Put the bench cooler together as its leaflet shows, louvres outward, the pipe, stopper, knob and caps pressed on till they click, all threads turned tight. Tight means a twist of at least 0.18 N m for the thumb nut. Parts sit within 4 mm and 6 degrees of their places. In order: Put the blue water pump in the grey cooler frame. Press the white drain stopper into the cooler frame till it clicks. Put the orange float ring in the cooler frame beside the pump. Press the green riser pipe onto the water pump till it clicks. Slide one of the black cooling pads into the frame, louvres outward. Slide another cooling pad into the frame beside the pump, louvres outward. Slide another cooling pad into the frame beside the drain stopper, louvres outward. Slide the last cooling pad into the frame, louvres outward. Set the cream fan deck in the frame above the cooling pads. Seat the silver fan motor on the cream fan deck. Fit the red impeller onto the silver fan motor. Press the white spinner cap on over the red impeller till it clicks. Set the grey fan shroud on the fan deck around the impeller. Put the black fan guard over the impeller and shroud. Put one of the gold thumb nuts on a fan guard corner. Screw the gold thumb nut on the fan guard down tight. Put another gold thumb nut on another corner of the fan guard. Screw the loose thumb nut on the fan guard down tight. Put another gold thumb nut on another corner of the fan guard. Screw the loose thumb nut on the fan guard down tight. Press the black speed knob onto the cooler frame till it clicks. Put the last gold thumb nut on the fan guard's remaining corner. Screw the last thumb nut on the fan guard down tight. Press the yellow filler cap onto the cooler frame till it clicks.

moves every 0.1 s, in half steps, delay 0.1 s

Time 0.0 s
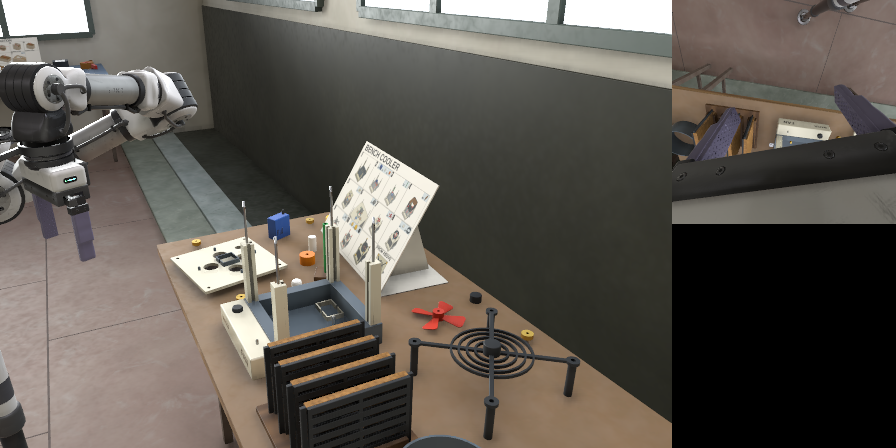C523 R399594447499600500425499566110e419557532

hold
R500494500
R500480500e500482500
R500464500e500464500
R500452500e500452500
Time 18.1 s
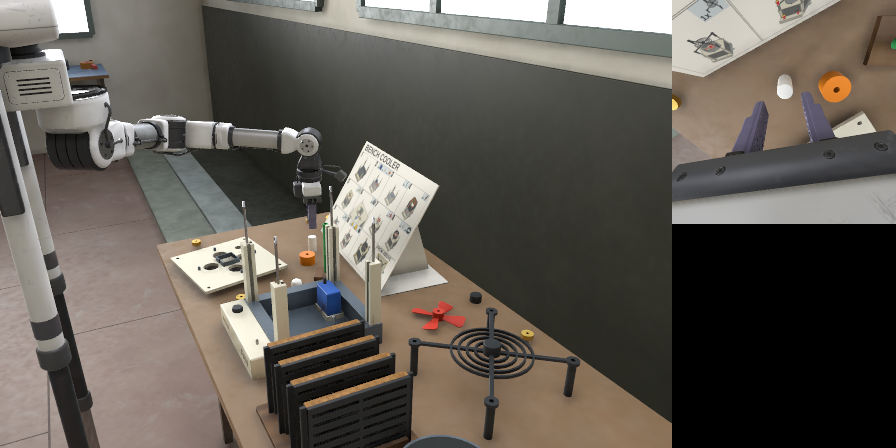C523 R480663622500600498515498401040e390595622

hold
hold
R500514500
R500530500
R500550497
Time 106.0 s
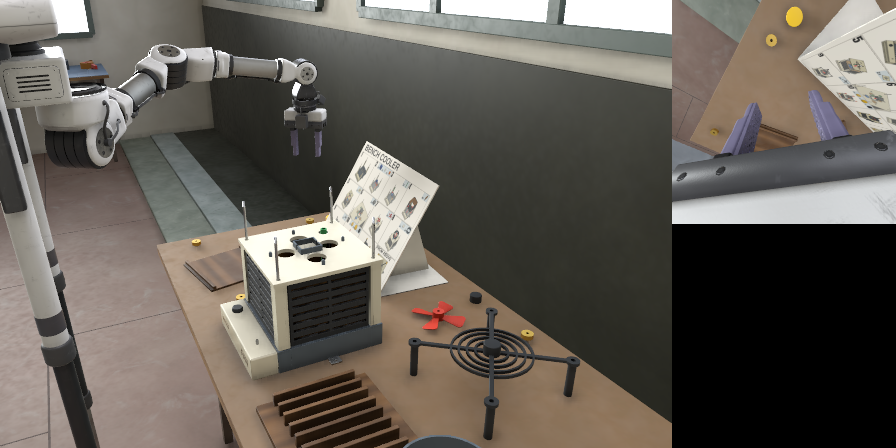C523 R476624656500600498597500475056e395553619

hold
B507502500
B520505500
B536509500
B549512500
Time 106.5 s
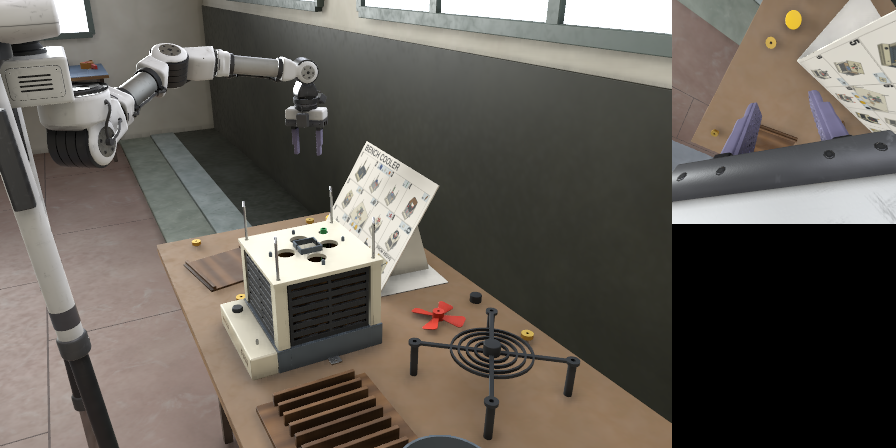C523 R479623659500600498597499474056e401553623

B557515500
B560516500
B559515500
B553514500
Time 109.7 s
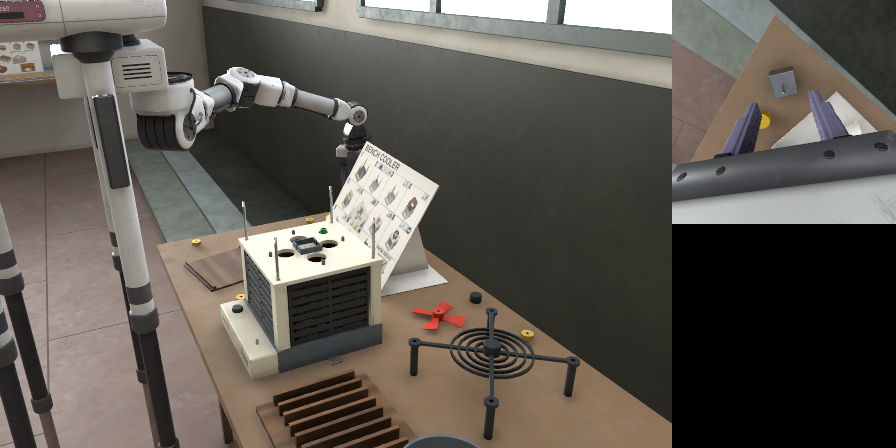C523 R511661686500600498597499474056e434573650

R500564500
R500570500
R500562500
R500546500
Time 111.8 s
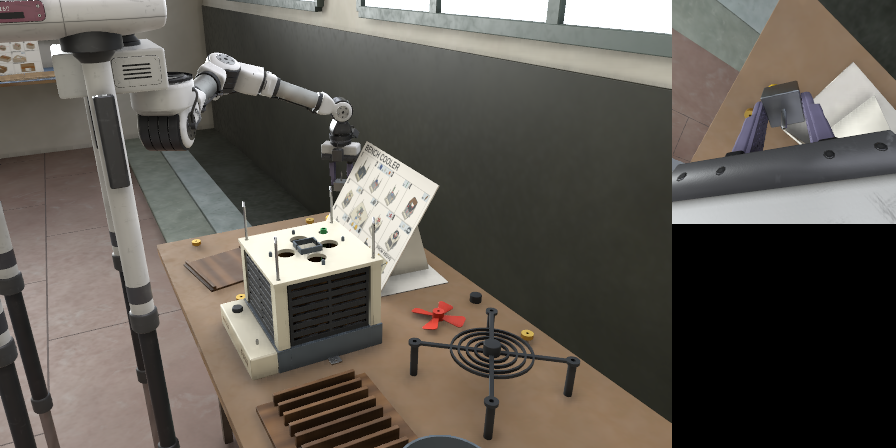C523 R496652676500600499596500474039e413557652

R427464423
R439466410e429460487
R455468401e437482491
R467468396497502500500e443502496
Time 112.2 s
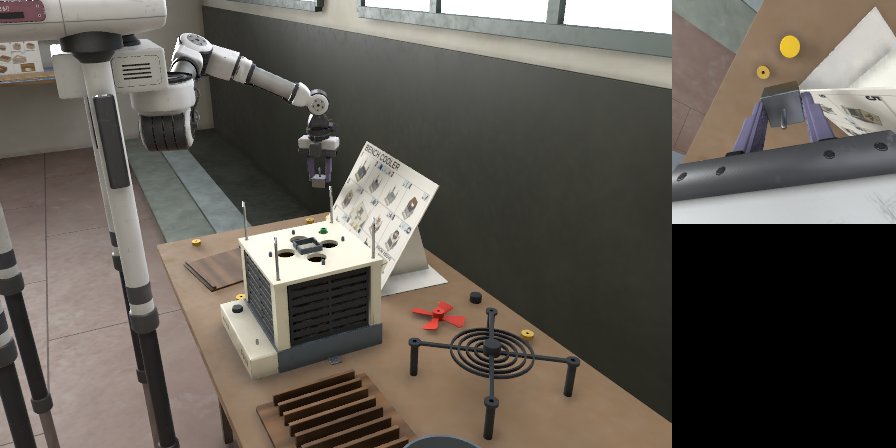C523 R482644660500600499596500474039e398549650

R477468393497510500500e459504497
R483470391498520501500e473516501
R491470388500532500500e488510501
R496470388500542500500e506498501
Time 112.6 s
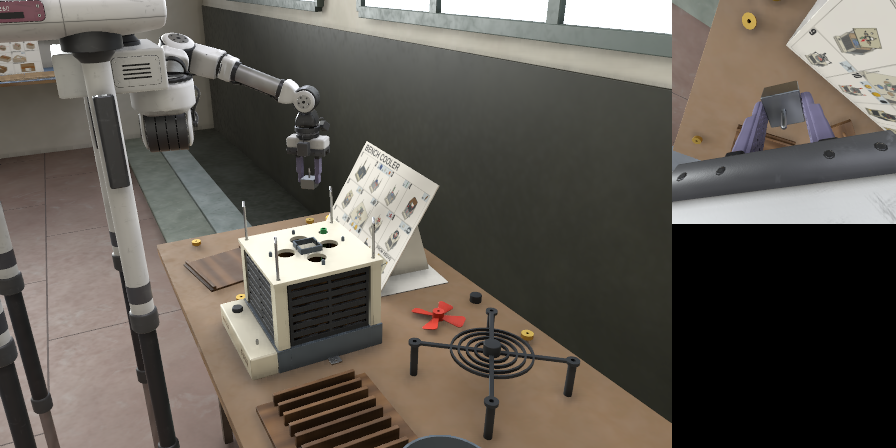C523 R477637638500600499593500465039e392550649

R501470388498550501500
R503470388498554501500
R506472388497556500500
R506474388499554498500e550522512
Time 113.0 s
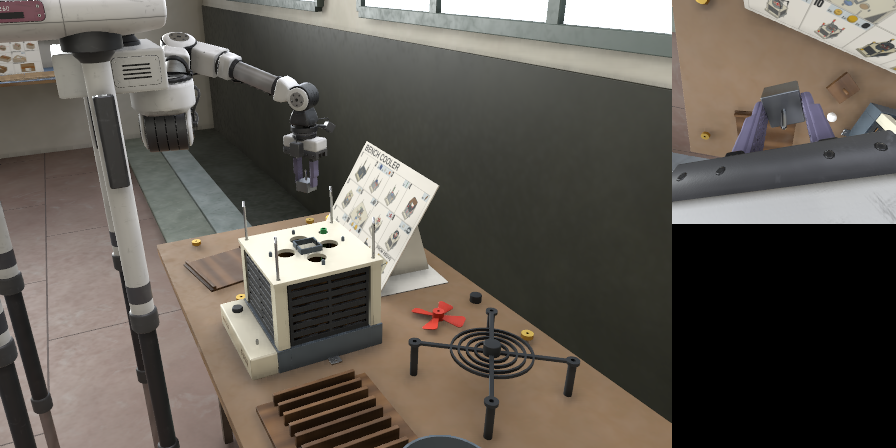C523 R477631616500600499575500434039e398547649

R506474388500550500500e561530513
R507474390500544500500
R507474390498534501500
R506476388498522501500
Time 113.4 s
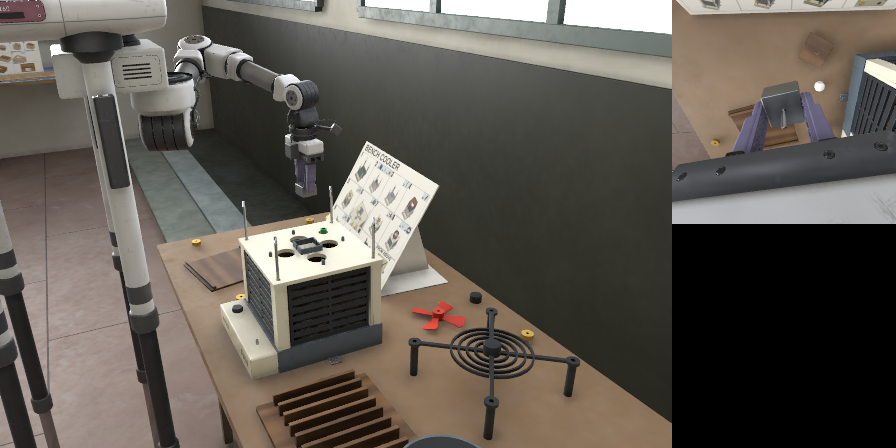C523 R478626594500600500549500413039e413549650

R506478388
R506480388e610500475
R508482387e617516471
R508484387e619508457
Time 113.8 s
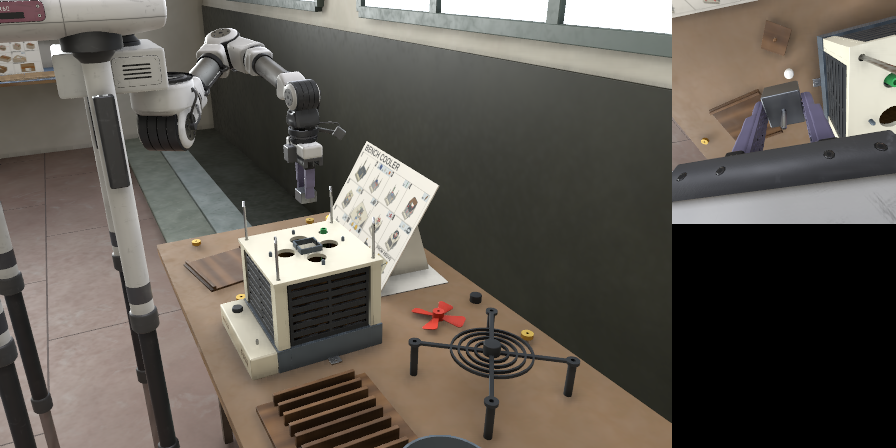C523 R479622571499600500543500410039e435548645

R508484387e617486441
R508486387e616500434
R508490387e618518427
R508496387e608512417
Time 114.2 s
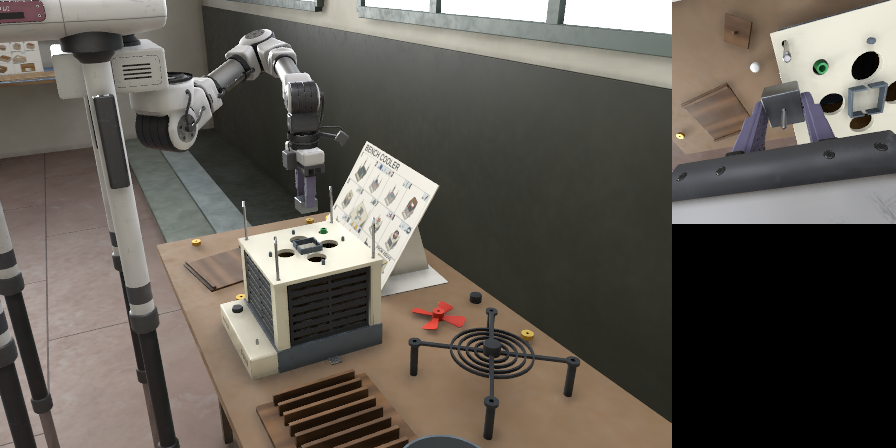C523 R481619548499600500543501410039e460549632

R508498394e592496413
R507502405e574492416
R504506431
R503512455
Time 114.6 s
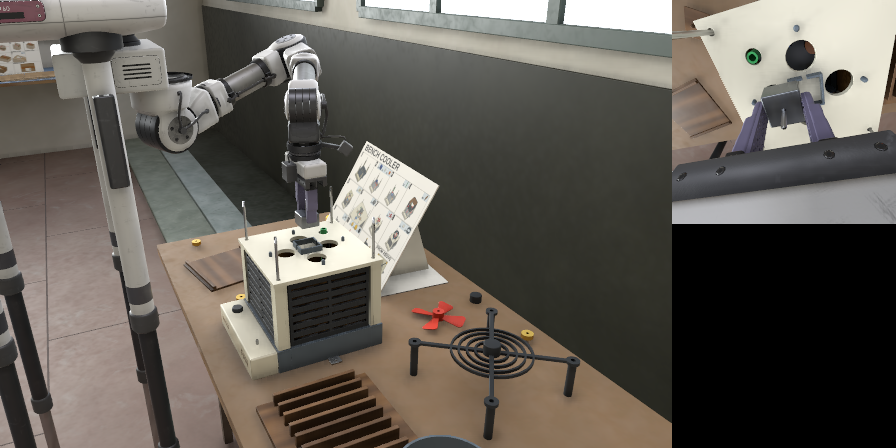C523 R482619527498600500543501410039e476548615

R501516479
R501518492
hold
R500504500
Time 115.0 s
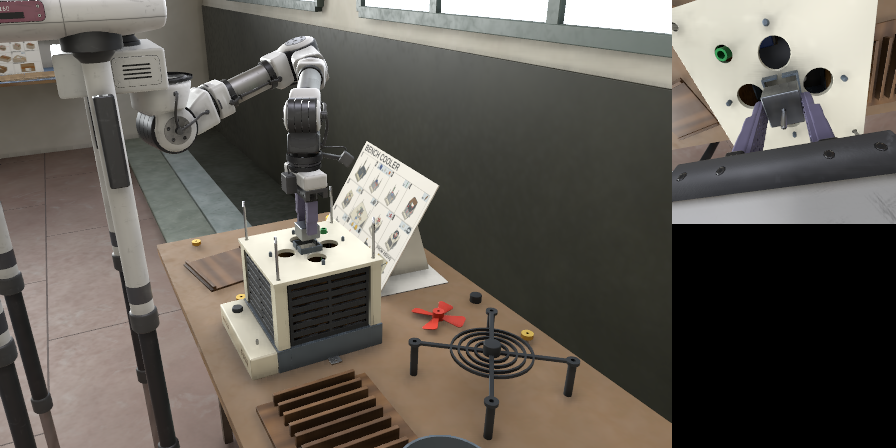C523 R482623523498600500543501410039e478549612

hold
hold
R500502503509502495500
R499506506515502493500
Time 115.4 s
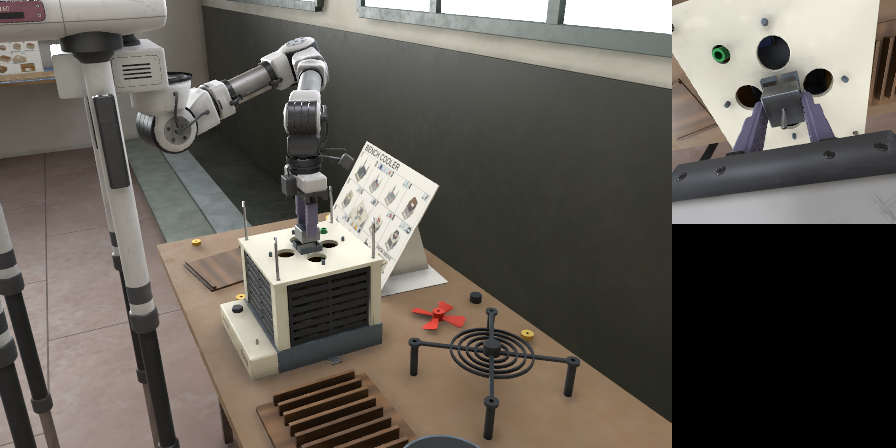C523 R482623523500600502543502410039e479548611

R500510503515500493500e517492466
R499510498512500496500e519510475
R496508495506500498500e518522484
R498504494500500500500e512526496
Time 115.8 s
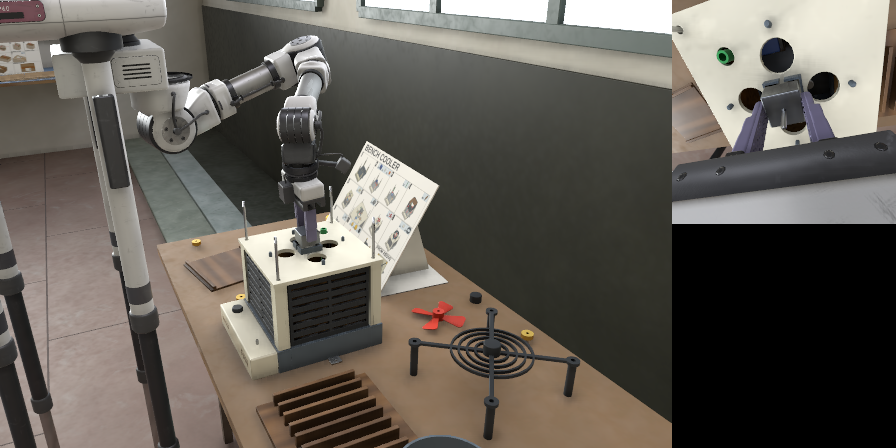C523 R482625523503599510543508410039e482549606

R498504494492500503500e501528514
R500504500487500506500
R500506503487500506500
R501508504488500504500
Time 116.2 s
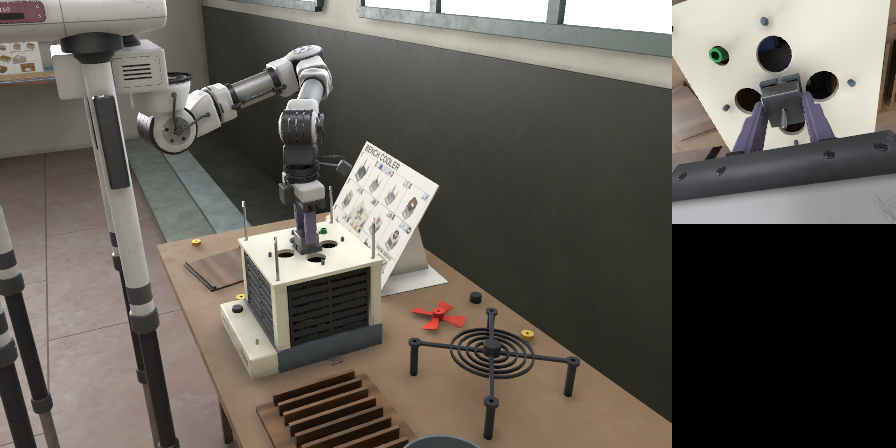C523 R482626523500600503543503410039e481555610

R500512503
R501512502
R501508502500500500500
hold
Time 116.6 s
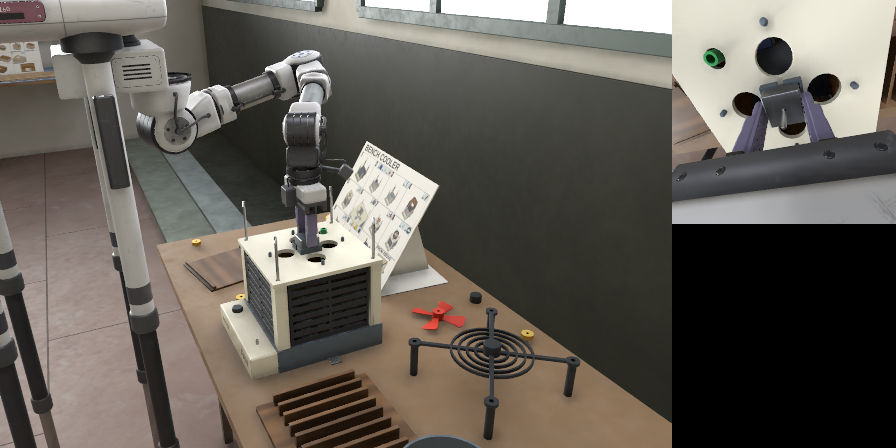C523 R482629523499600500543501410039e481557612

hold
R500502500500500500510
hold
hold
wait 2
